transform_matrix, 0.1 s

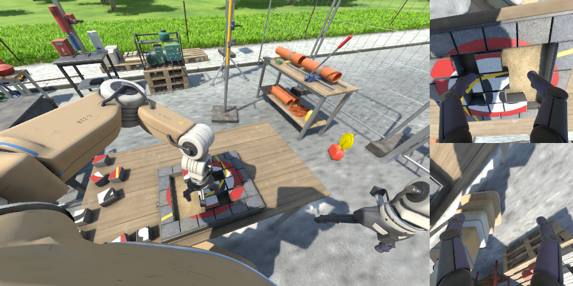R 307 -299 1006, 0 0 -100, -14 -99 0, 126, tips 0 -74 146, 0 74 147. L 299 154 914, 1 -1 -100, -54 84 -1, 94, tips 0 56 146, 0 -55 147. Base. Camera 92 25 1483, 64 24 -73, 35 -94 0
right matrix: 0.990 -0.140 -0.001 0.307 -0.140 -0.990 0.003 -0.299 -0.001 -0.003 -1.000 1.006; gripper: 0.126; thumb: 0.000 -0.074 0.146; index: 0.000 0.074 0.147
left matrix: -0.841 -0.541 0.007 0.299 -0.541 0.841 -0.005 0.154 -0.003 -0.008 -1.000 0.914; gripper: 0.094; thumb: 0.000 0.056 0.146; index: 0.000 -0.055 0.147
base: 0.000 0.000 0.000

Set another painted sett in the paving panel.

right matrix: 0.990 -0.140 0.000 0.307 -0.140 -0.990 0.001 -0.297 0.000 -0.001 -1.000 1.006
left matrix: -0.904 -0.427 -0.004 0.282 -0.427 0.904 -0.004 0.210 0.005 -0.002 -1.000 0.922; gripper: 0.096; index: 0.000 -0.056 0.147
